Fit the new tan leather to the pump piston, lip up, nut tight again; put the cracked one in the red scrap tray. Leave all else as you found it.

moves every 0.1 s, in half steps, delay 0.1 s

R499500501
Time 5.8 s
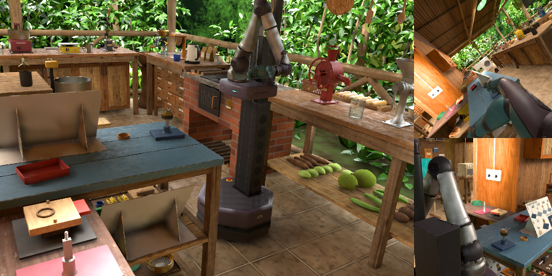C519 R573575734472518406404489526096t515488623i521606624m504606625r487607622l472604602e575495790

B501502500
B502506500
B504512500
B506518500
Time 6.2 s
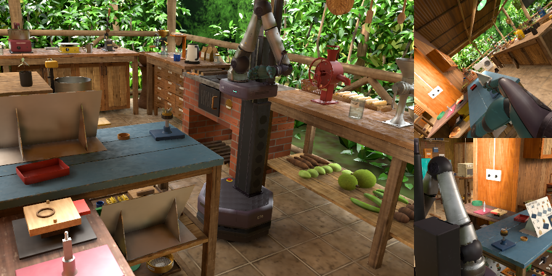C519 R574575731472518406404489526096t515488623i521606624m504606625r487607622l472604602e576495787

B508524501
B510530501
B512536500
B514541500
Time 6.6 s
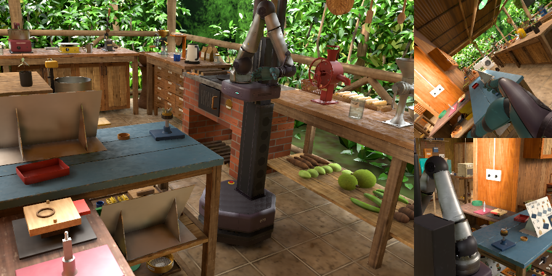C519 R577575718472518406404489526096t515488623i521606624m504606625r487607622l472604602e580495774

B516545501
B517550501
B518554501
B519558501
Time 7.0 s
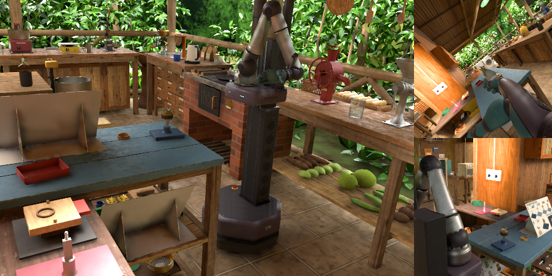C519 R583575696472518406404489526096t515488623i521606624m504606625r487607622l472604602e585495753

B520561501
B521563501
B522565501
R497498503 B523568501
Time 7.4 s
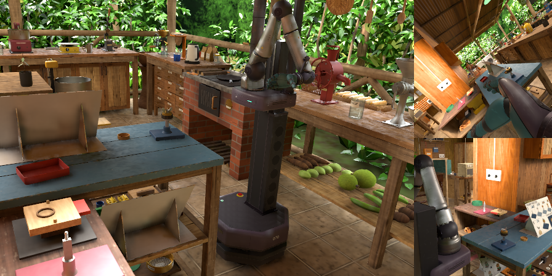C519 R591575669473518406404489526096t515488623i521606624m504606625r487607622l472604602e593495725

B524569501
B524569501
B523569501
B523569501
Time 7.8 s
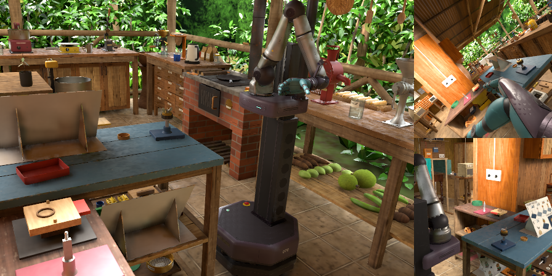C519 R599575638473518405404489525096t515488623i521606624m504606625r487607622l472604602e601495694

B523568501
B523567501
B522565501
B521562501
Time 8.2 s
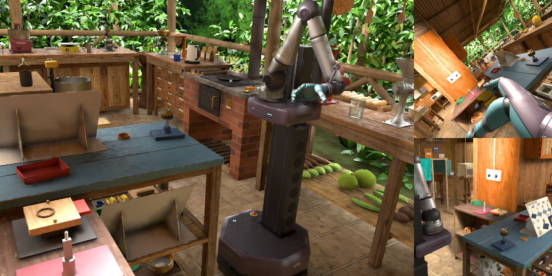C519 R608575608473518405404489525096t515488623i521606624m504606625r487607622l472604602e610495665

B520559501
B518555501
B517551500
B516547500
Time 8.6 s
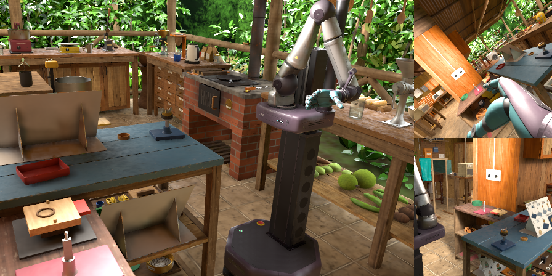C519 R615575583473518405404489525096t515488623i521606624m504606625r487607622l472604602e617494640

B515543501
B513537501
B511532500
B509526500
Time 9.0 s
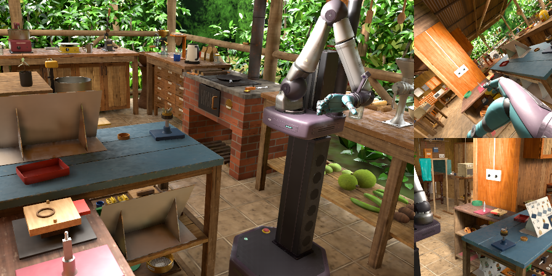C519 R620575566474518405404489525096t515488623i521606624m504606625r487607622l472604602e621494623

B507521501
B504515501
B502509500
B501503499
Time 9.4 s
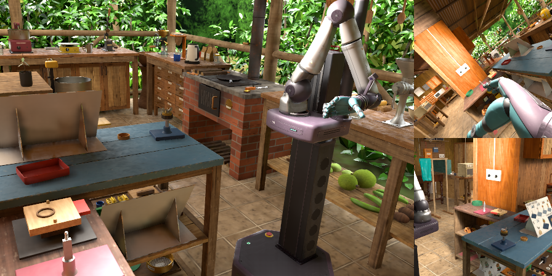C519 R622575559474518405404489525096t515488623i521606624m504606625r487607622l472604602e624494616

B503503494
B506508487
B511515478
B515521470
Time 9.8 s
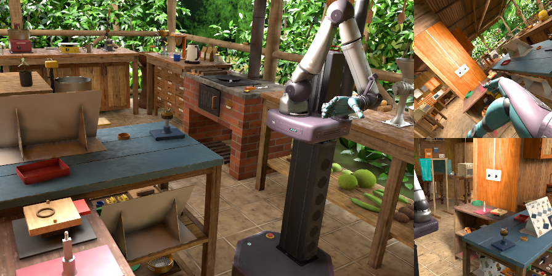C519 R619574556470518406405489528096t515488623i521606624m504606625r487607622l472604602e622495611

B518526463
B522531455
B525535448
B529539442
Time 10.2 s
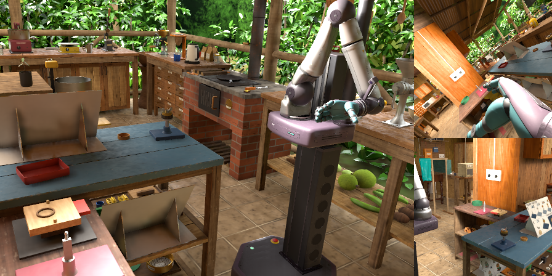C519 R605575539458518411409489540096t515488623i521606624m504606625r487607622l472604602e616495595

B532542436
B535545431
B537548427
B539550423
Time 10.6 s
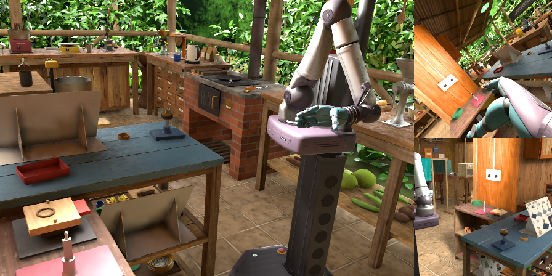C519 R583575522443518420418489556096t515488623i521606624m504606625r487607622l472604602e606495577

B540552420
B541553419
B542554418
B542554417
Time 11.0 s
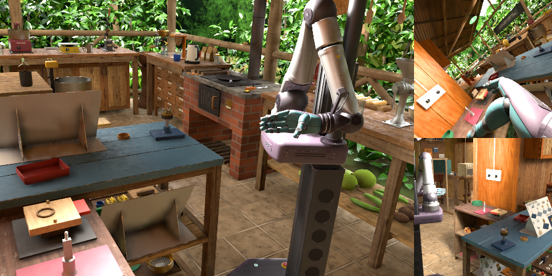C519 R545575502423518438436489576096t515488623i521606624m504606625r487607622l472604602e579495548

B542553418
B541552420
B539551422
B537549425
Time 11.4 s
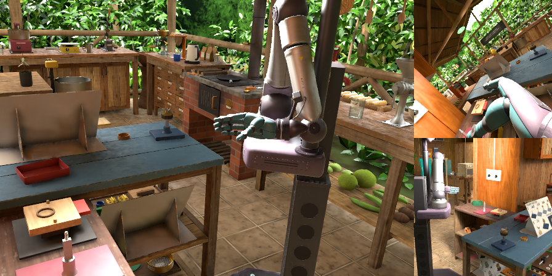C519 R507575495411518459456489589096t515488623i521606624m504606625r487607622l472604602e551494530

B536546429
B533543434
B530540439
B527536446
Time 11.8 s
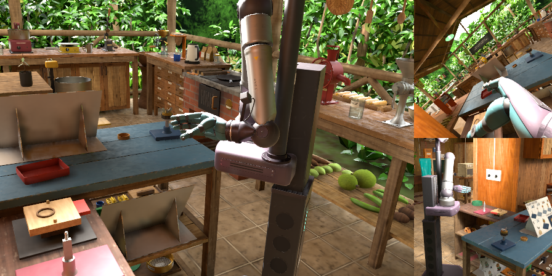C519 R475575496404518478475489596096t515488623i521606624m504606625r487607622l472604602e526494522

B523532452
B519527459
B516522467
B512517475
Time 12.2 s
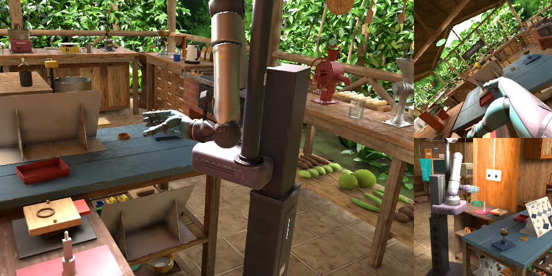C519 R455575500402518490488489599096t515488623i521606624m504606625r487607622l472604602e509494519

B508512483
B504506492
hold
hold
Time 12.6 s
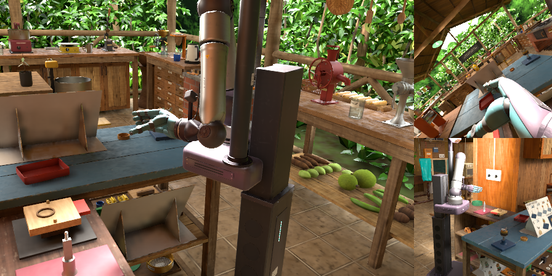C519 R450575501402518493491489599096t515488623i521606624m504606625r487607622l472604602e504494519

hold
Ri499500500m500491500r500498500
Ri497500500m500470494r500475500l501490505
Ri495500500m501447474r501445484l504460505
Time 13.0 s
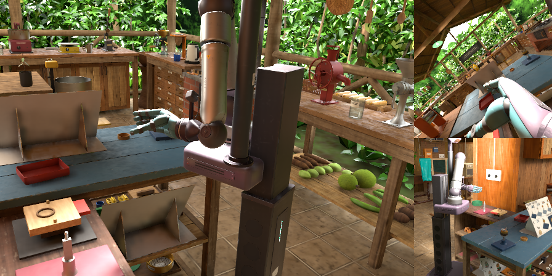C519 R451575501402518493491489599096t515488623i520606624m504594625r487600622l472602603e504495518

Ri495500500m502449453r502441459l507438483
Rm502470457r502462446l506448457
Rr501488462l503476456
Rr501499484l500498474
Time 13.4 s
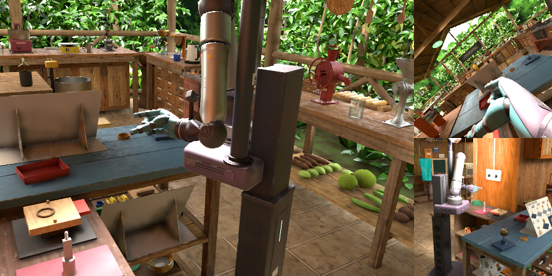C519 R451575501402518493491489599072t515488623i515605624m506544576r489540570l479537569e504495518

Rm500500498l500501491
Rr500500499l500501497
Rr500500499l501500498
R499500507496502500500
R490502530483506502500
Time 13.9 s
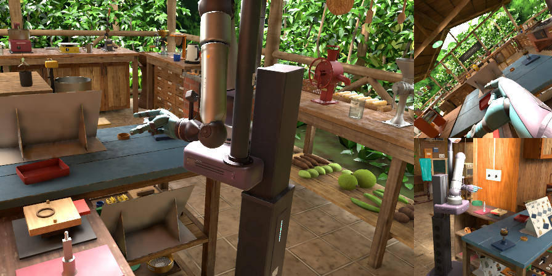C519 R451575501402518493491489599072t515488623i515605624m506544574r490540566l479539560e504495519

R480504557469514505500
R472506586452520507500
R470506603439526509500
R472506616429532511500
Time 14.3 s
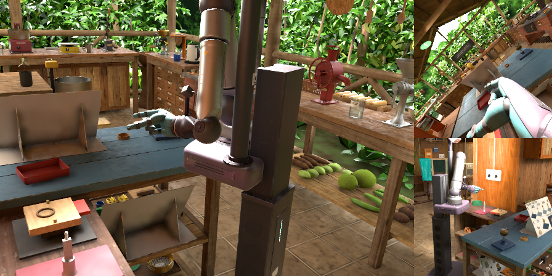C519 R447575511401514498499509600072t515488623i515605624m506544574r490540566l479539560e506491527

R473504619427536515500t500506502i500488502
R476500616427538519500t500512502i500483502
R477498613428540521500t500511501i500485501
R480494609429542523500t500511500i500489500
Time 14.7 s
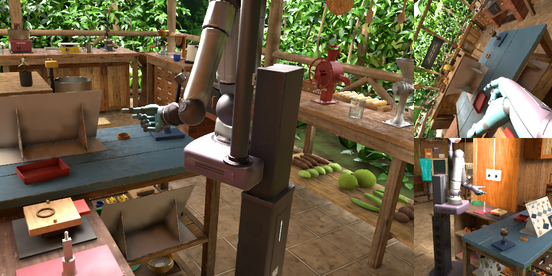C519 R442576532401507514516552584056t515496625i515592626m506544574r490540566l479539560e515487542

R483492607430542525500t500509499i500491500
R486490604433544527500t500510500i500496500
R487488601434546529500t500506500i500501500
R487486597437546530500t500512500i501487499m500500499r500500499l500500499
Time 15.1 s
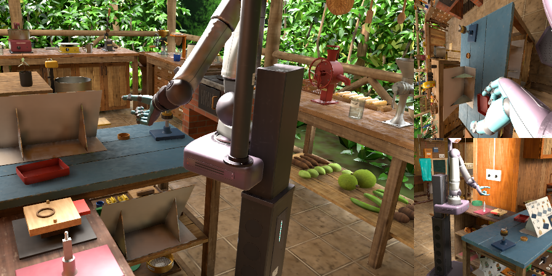C519 R438574551407503538523584550040t515508625i515582626m506544574r490540566l479539560e527487551

R487484594438548532500t500503500i500497500m501500500r500501500l500501500
R488482591439548534500t500500499m500500501r500500501l500500501
R488482591440550535500t500499500m500500501r500500501l500500501
R488480591440550535500
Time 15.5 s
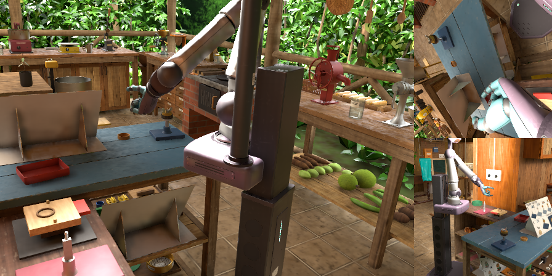C519 R436572569421506561514599508034t515512624i515579626m506543575r490540566l479539560e537488554

R487478590442552536500
R487478590442552536500l500500499
R489478589445552537500
R489476589445552537500e502500499
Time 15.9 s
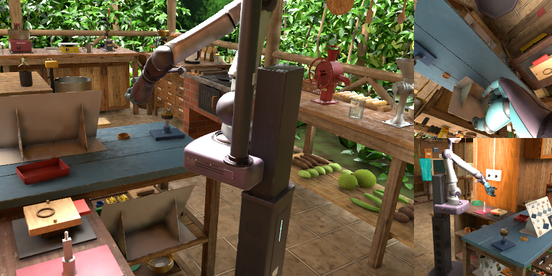C519 R434569585442517580489595472033t515513625i515580626m506544575r490540566l479539560e540488553

R488476591446554539500e496500500
R489476593446554539500e487498497
R490478595446554539500
R494480598446554539500
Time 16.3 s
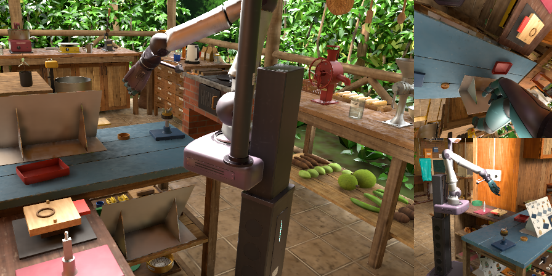C519 R433566601464534587456576452033t515513625i515580626m506544575r490540566l478539559e538488553

R495484599448552538500
R497488596453550535500
R499492590456546534500
R503498584460542532500
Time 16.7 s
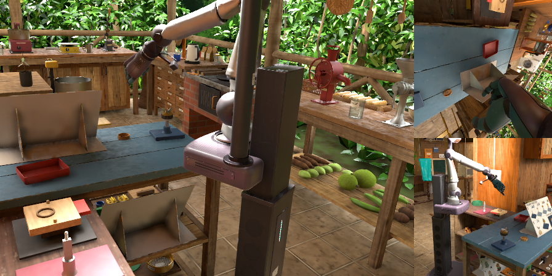C519 R432564618481555581427547451033t515513625i515580626m506544575r490540566l478539559e530487551

R506500582464538530500
R507502580465536529500
R511508587464538530500
R515520605458544533500
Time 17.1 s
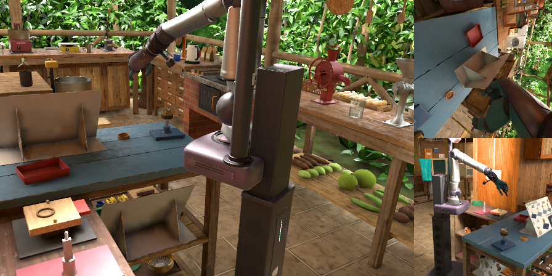C519 R433565632488570570410523462033t515513625i515580626m506544575r490540566l478539559e515487548

R524532621454546537500
R530546629452548538500
R538558627454544537500
R544568621458540533500
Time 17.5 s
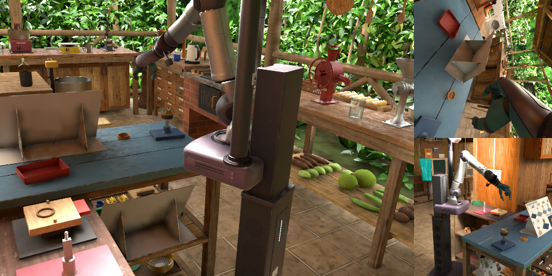C519 R436572651490585551401496487033t515513625i515580626m506544575r490540566l478539559e493493558

R551576613464532527500
R555582607474524520500
R556586597484516513500
R554584584493508508500
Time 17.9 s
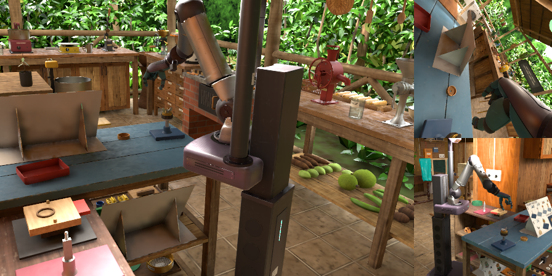C519 R444586671485592535402481508033t515513625i515580626m506544575r490540566l478539559e482503579

R551580573
R544570560
R538560548e490548564
R531548538
